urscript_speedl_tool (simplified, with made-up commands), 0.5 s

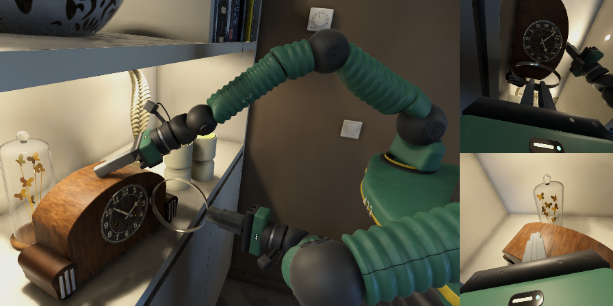R -268 327 645, -85 50 -15, -17 1 99, 0. L -4 437 666, -91 0 42, 0 -100 0, 12. Base. Camera 559, 3 37 93, 100 -9 0

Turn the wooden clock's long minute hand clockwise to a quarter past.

right: speedl(in_tool([0.000, 0.000, 0.000, 0.00, 0.00, 0.00]), a=5)
right: rq_move(255)
left: speedl(in_tool([0.000, 0.000, 0.001, 0.00, 0.01, 0.00]), a=5)
left: rq_move(200)
set_base([0.000, 0.000, 0.000])
